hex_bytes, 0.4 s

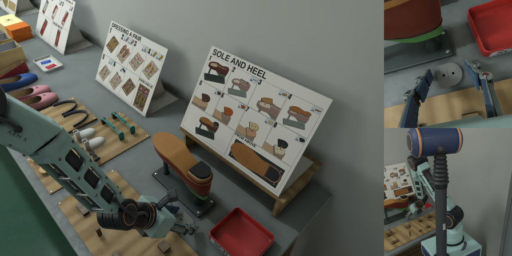R -32 769 475, 47 77 43, 68 0 -73, 75. Base. Camera 797, 0 66 75, 100 1 0

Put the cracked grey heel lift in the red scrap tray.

7FE806813800800800ABA800800800
